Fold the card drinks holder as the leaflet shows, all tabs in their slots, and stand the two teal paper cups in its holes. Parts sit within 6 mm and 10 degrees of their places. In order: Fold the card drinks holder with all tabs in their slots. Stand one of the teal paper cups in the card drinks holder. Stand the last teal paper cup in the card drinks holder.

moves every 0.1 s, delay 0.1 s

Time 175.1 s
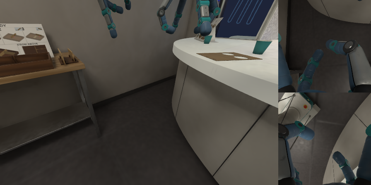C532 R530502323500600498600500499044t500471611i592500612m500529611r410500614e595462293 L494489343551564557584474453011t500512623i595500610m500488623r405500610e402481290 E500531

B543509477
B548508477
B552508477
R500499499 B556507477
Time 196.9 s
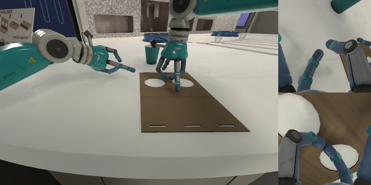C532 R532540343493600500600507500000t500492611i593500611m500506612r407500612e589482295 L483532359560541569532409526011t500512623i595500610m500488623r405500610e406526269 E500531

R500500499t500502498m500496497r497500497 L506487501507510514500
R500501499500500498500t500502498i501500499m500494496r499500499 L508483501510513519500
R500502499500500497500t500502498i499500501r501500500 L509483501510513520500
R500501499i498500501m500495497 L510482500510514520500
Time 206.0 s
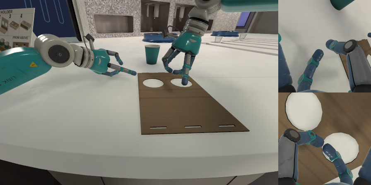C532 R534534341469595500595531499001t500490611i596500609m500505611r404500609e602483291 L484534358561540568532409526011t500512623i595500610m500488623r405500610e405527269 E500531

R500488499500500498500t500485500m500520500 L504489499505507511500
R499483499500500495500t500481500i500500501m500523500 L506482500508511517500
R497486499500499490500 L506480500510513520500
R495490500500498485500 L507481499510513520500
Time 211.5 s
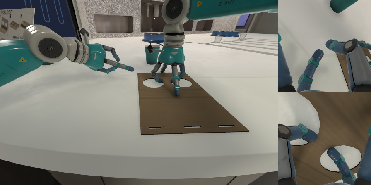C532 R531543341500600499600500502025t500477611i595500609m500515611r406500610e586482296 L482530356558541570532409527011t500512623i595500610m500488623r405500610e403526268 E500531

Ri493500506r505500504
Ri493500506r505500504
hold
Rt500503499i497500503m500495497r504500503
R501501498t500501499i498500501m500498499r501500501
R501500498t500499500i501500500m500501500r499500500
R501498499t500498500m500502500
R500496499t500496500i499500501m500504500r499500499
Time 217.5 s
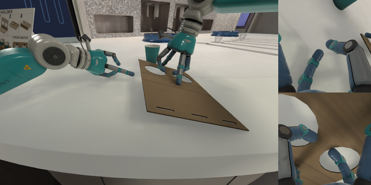C532 R531534342469595497595531502026t500477611i590500614m500517611r413500616e598483293 L482534356558541570531409527011t500512623i595500610m500488623r405500610e404528266 E500531

Rt500502500m500497499r497500498
Rt500502500m500498499
Rt500504501i510500492m500498502r489500491
Rt500504501m500498502
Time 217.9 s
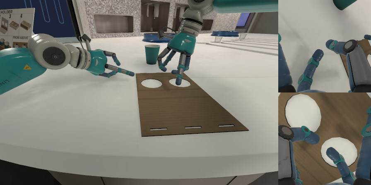C532 R531534342469595497595531502019t500481610i586500617m500513609r412500615e598483293 L482534356558541570531409527011t500512623i595500610m500488623r405500610e404528266 E500531

Rt500504501m500498502
Rt500504501m500496501
Rt500504500m500495500
Rt500505500m500495500
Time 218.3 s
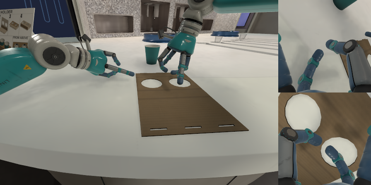C532 R531534342469595497595531502011t500486611i594500611m500510611r406500611e598483293 L482534356558541570531409527011t500512623i595500610m500488623r405500610e404528266 E500531

Rt500505500m500495500
Rt500505500i502500498m500495500
Rt500505500
R500499499500500499500t500493500i503500497m500510500r497500497
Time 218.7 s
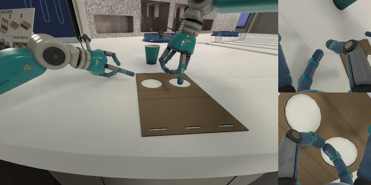C532 R531534342469595497595531502000t500493611i594500611m500504612r406500611e598483293 L482534356558541570531409527011t500512623i595500610m500488623r405500610e404528266 E500531

R499500499500500497500t500485500m500520499
R498501499501500495500t500480501m500522500
R498501499501500494500i502500498m500516500r498500498
R498501499500499494500
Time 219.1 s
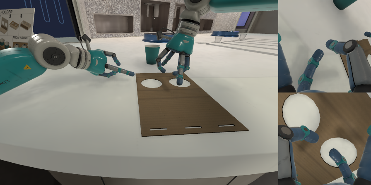C532 R531535342474597498597526502033t500476612i594500611m500522611r406500610e597483293 L482534356558541570531409527011t500512623i595500610m500488623r405500610e404528266 E500531

R498501499500499495500
R499502499500499495500t500499499
R498502499501499494500
R498501499501500494500i502500498r498500498
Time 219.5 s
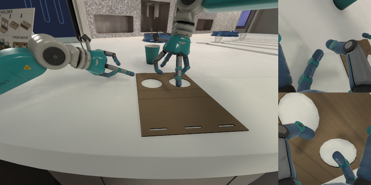C532 R530536342482598497598518504043t500472612i593500611m500528611r406500611e593481295 L482534356558541570531409527011t500512623i595500610m500488623r405500610e404528266 E500531

R498501499500500494500
R498501499500499495500
R498501499501499495500i502500498r498500498
R499502499501499494500
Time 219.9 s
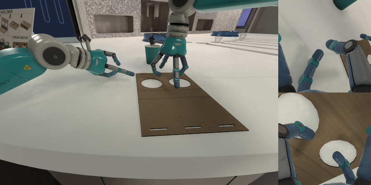C532 R529538342491600498599509504043t500472611i592500612m500528611r407500612e589480296 L482534356558541570531409527011t500512623i595500610m500488623r405500610e404528266 E500531

R499502499500500494500i502500498
R498502499500500495500i502500498r498500498
R499503499500499497500i502500498r496500496
R500504499500499498500
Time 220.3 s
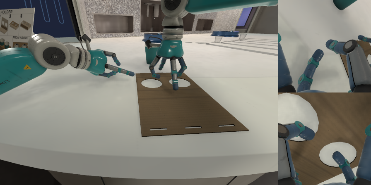C532 R529539342499600498600501505043t500472611i590500613m500528611r408500613e584480297 L482534356558541570531409527011t500512623i595500610m500488623r405500610e404528266 E500531

R500506499
R499507499i504500497
R500508499
R500506498i504500497
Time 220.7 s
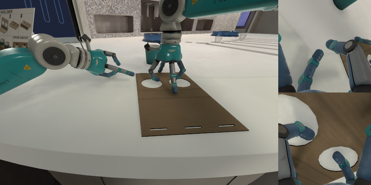C532 R529542342500600498600500506043t500472611i592500612m500528611r408500612e583481297 L482534356558541570531409527011t500512623i595500610m500488623r405500610e404528266 E500531

R500503498i503500498
Ri502500498r496500496
Ri503500497r495500496
Rr495500495
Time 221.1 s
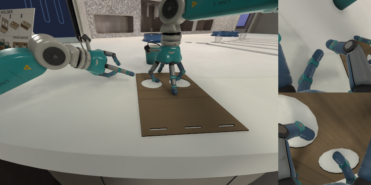C532 R529543342500600498600500506043t500472611i596500609m500528611r407500612e583481297 L482534356558541570531409527011t500512623i595500610m500488623r405500610e404528267 E500531

Rt500506501i501500499m500496501r497500497
Ri499500501
Rm500496501
Rt500503500m500495500
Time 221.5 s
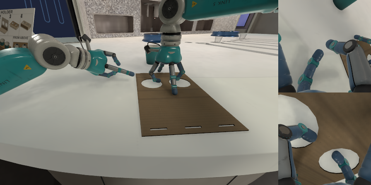C532 R529543342500600498600500506035t500477611i597500608m500526611r406500611e583482297 L482534356558541570531409527011t500512623i595500610m500488623r405500610e404528267 E500531

Rt500503500m500495500
hold
Rt500497501m500496501
Rm500496501
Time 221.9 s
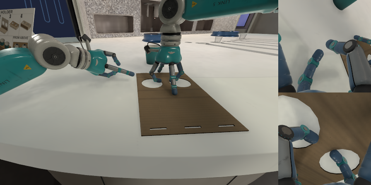C532 R529543342500600498600500506028t500479611i597500608m500521610r407500611e583482297 L482534356558541570531409527011t500512623i595500610m500488623r405500610e404528267 E500531

Rt500499500m500499500
Rt500503499i496500503m500496498r499500500
R499501499i495500504r502500502
R500499499t500504499i495500504m500496498r504500503
R500497499500500501500i495500504r505500504
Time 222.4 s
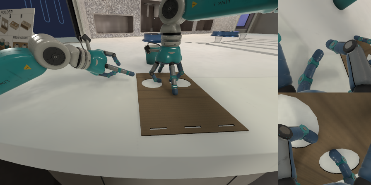C532 R529543342500600498600500506028t500478610i595500609m500519610r407500611e583482297 L482534356558541570531409527011t500512623i595500610m500488623r405500610e404528267 E500531

R500495499500500502500i495500504m500495498r505500504
R500493499500500504500i495500504r505500504
R501492499500501505500
R502492499500501506500t500504498i495500504m500494497
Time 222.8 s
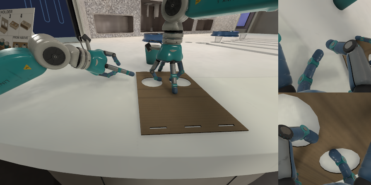C532 R529541342496600498600504505027t500479611i593500611m500519611r410500614e585481296 L482534356558541570531409527011t500512623i595500610m500488623r405500610e404528266 E500531

R501491499499500508500
R502490499499500509500
R502490499500500510500
R502490499500500510500 L505499498
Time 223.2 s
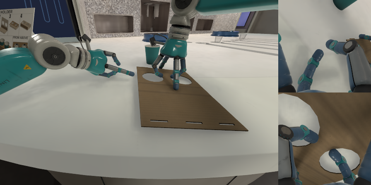C532 R529538342484599497599516505027t500479611i593500611m500519611r411500615e590481295 L482534356558541570531409527011t500512623i595500610m500488623r405500610e404528266 E500531

R502490499499500510500 L515498497500499500500
R502491499499500508500 L523498497500498500500
L524498497500498500500
L521499498
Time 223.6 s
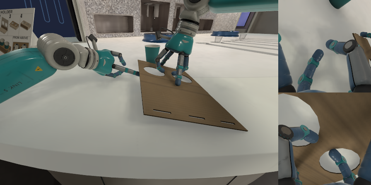C532 R530534342471596497596529505027t500479611i593500611m500519611r411500615e596483293 L489534355557541571531409527011t500512623i595500610m500488623r405500610e409530267 E500531

R499501499 L517499499500499500500
R499502499500500499500 L512499499
R500503499499500498500
L501498499
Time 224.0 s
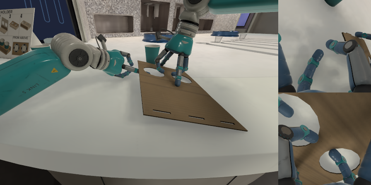C532 R530536342472596496596528505027t500479611i593500611m500519611r411500615e596483293 L495534355556541572531409528011t500512623i595500610m500488623r405500610e416531268 E500531

Lr498500499
R500499499
hold
Lr498500498
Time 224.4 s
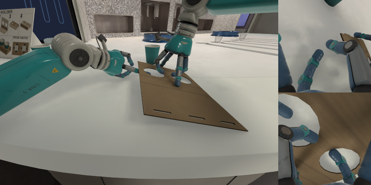C532 R530536342473596496596527504027t500479611i593500611m500519611r411500615e595483294 L495534355556541572531409528011t500512623i595500610m500488623r405500609e416531268 E500531

Rt500503499i497500502m500497499r501500500
Rt500501500i499500500m500499500 Lr498500498
Rt500498500i500500501m500501500r499500500 Lr498500498
Rt500497500m500503500
Rt500495500m500505500 Lr499500499
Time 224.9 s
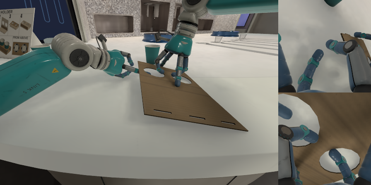C532 R530536342473596495596527504028t500478611i594500610m500519611r411500615e595483294 L496534355556541572531409528011t500512623i595500610m500488623r404500608e416531268 E500531

Rt500494500i499500500m500508500r499500499
Rt500496500i501500499m500506500r497500498
Ri503500498r495500496
Rr494500495
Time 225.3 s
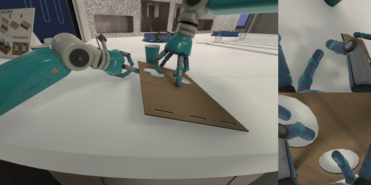C532 R530536342473596496596527504041t500472611i594500610m500526611r408500612e595483294 L496534355556541572531409528011t500512623i595500610m500488623r403500608e416531268 E500531

Rr497500497 Lr500500501
R501494499501501500500
R505485498502503500500
R511480497505505503500t500506500m500495500r499500499
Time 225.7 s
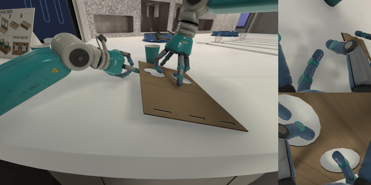C532 R530535342473596497596527504042t500472611i596500608m500527611r405500609e596483293 L496534355556541572531409528011t500512623i595500610m500488623r403500608e416531268 E500531

R519482493509509507500
R527488490512513510500t500505500m500495500
R531491487514516512500t500504500m500495500
R531493485515516514500t500503500m500495500
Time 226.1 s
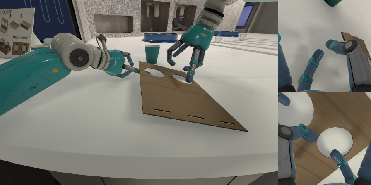C532 R539528340464592516592538493031t500478611i596500608m500523611r404500609e611481287 L496534355556541572531409528011t500512623i595500610m500488623r405500610e416531268 E500531

R532494484516516514500t500503500m500495500
R532496482516516513500t500504500m500495500
R532497480516516513500t500504500m500495500
R528500481514515513500t500504500m500495500
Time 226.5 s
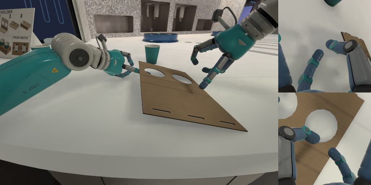C532 R553526333455576547580558484021t500482612i596500608m500517611r404500609e633483268 L496534355556541572531409528011t500512623i595500610m500488623r405500610e416531268 E500531

R522506484511511510500t500504500m500495500
R515511489507507506500t500505500m500495500
R507515494503504503500t500505500m500495500
R502516498m500499499
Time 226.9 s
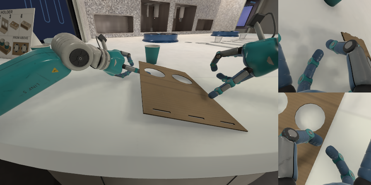C532 R562529328454562563569570482010t500487612i596500608m500511612r404500609e643488251 L496534355556541572531409528011t500512623i595500610m500488623r405500610e416531268 E500531

R501515499t500502498i499500501m500495497r501500501
R501515499t500504496i497500503m500492495r504500504
R501518499t500505496i495500504m500491494r505500504
R501518499i494500505m500493496r505500504
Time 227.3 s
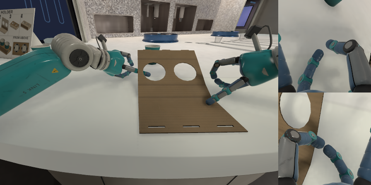C532 R561534328453561563567572481000t500492609i595500610m500505608r403500608e643492249 L495534355556541572531409528011t500512623i595500610m500488623r406500610e416531268 E500531

R501517498502500496500t500499503i502500498m500505504r500500499
Rr501500500
R500499500500500500500t500498502m500505503r501500501 L500499500
Rr499500499 Lr497500497
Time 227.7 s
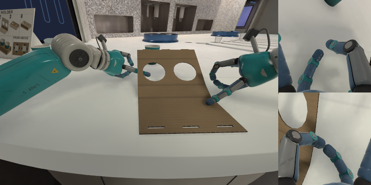C532 R562535328450562561565573478002t500492611i594500610m500507611r404500608e643492250 L495534355557541572531409528011t500512623i595500610m500488623r406500610e416531268 E500531

Rr499500499
Ri501500499r500500501
Rr499500500 Lr497500497
R500501500502500498500r500500501
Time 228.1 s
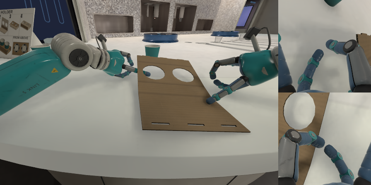C532 R561534328450561561564574478004t500491611i596500609m500509611r403500607e643491250 L495534355557541572531409528011t500512623i595500610m500488623r406500610e416531268 E500531

Rr502500502
Rr502500502 Lr496500496
R501500499502500498500
R501497500504499495500r502500502 Lr496500495
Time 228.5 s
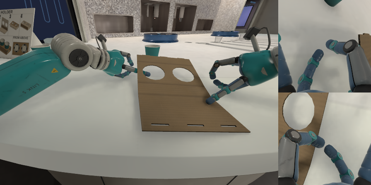C532 R561534328450561561565573479004t500491611i596500608m500509611r402500607e643492250 L495534355557541572531409528011t500512623i595500610m500488623r405500610e416531268 E500531

R501496500506498493500 Lr496500495
R501500500505498494500 Lr496500495
R502505500r502500502 Lr496500495
R502509500502500497500 Lr496500495
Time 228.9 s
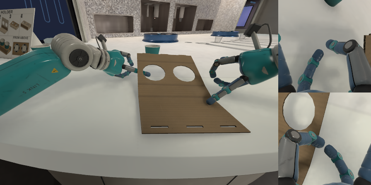C532 R561533328452561564569571484004t500491611i596500608m500509611r402500607e643492250 L495534355556541572531409528011t500512623i595500610m500488623r405500609e416531268 E500531

R502511500 Lr495500494
R502513499 Lr495500493
R502515499r503500503 Lr495500493
Lr495500493
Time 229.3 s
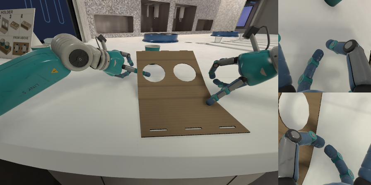C532 R561534329452561563568572483004t500491611i596500608m500509611r401500606e643492250 L495534355557541572531409528011t500512623i595500610m500488623r404500609e416531268 E500531

Rr504500504 Lr494500492
Lr495500493
Lr495500493
Rr504500504 L500494503500501501500r494500492
L498481512501505506500r494500491
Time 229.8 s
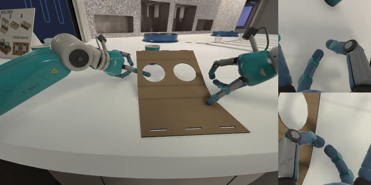C532 R561535329451561562567572482004t500491611i596500608m500509611r401500606e643492250 L495534355557541572531409528011t500512623i595500609m500488623r402500607e416531268 E500531

Rr505500504 L497467518502509510500r494500491
L498461515502510511500r495500492
L500460505503509511500r496500493
Rr508500506 L504459494504509511500r496500494
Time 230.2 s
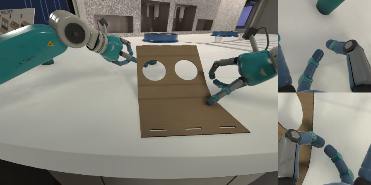C532 R561535328451561562567572482004t500491611i596500608m500509611r401500606e643492250 L495523361559546566544413521011t500512623i595500609m500488623r399500603e412519279 E500531

Rr507500505 L507460487504510511500t500506500m500494500r497500494
Rr510500508 L510462483505510511500t500514500m500486500r497500495
Rr508500506 L512465481505510511500t500518500m500481500r497500495
Rr508500506 L515469479505511511500t500514500r498500495
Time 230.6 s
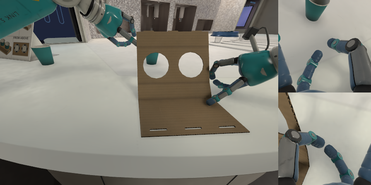C532 R561534328450561561567572482004t500491611i596500608m500509611r403500607e643491250 L498506356560551561560421507021t500518623i595500609m500483623r398500603e410507287 E500531

Rr508500507 L518473478506513511500r498500496
L521476476506513511500r497500495
Rr509500507 L521479474506513511500r497500495
Rr509500507 L522482472506513510500r497500495
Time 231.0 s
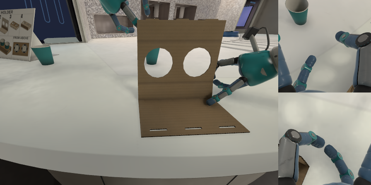C532 R561534328451561562567572482004t500491611i596500608m500509611r402500607e643491250 L505495346562556555573432488049t500532623i596500609m500469623r399500604e412496292 E500531

L522486470506513510500r497500495
L523489468505513511500r497500495
Rr509500508 L523492467505513511500r497500495
Rr510500508 L522495466506513511500r497500494
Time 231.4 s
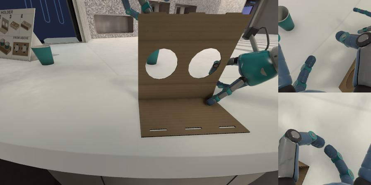C532 R561534328451561561567572482004t500491611i596500608m500509611r402500607e643491250 L514489333563561549578447467050t500532623i596500609m500468623r399500604e417487296 E500531

L521498466506513511500r497500494
Rr511500509 L519500467505513511500r497500494
L517503469504513510500r497500494
L515507472504514510500r497500494
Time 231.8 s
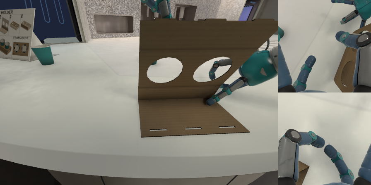C532 R561534328451561561567572482004t500491611i596500608m500509611r402500607e643491250 L523488318561567542577464447050t500532623i596500609m500468623r399500604e425481298 E500531

Rr511500509 L514510473504514510500r497500494
Rr512500510 L513511474504514510500r497500494
L511513474503515510500r497500494
L508516476502514511500r497500494
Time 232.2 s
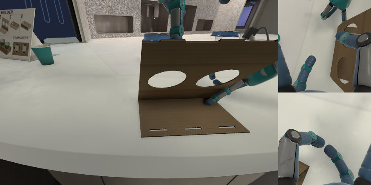C532 R561534328451561561567572482004t500491611i596500608m500509611r403500607e643491250 L529493305558574534568479430050t500532623i596500609m500468623r399500604e431477299 E500531

Rr510500508 L506520477501514511500r497500494
R502513501r510500508 L504522478501514511500r497500494
L502524479500514512500r497500494
Rr510500508 L501525480500513512500r497500494
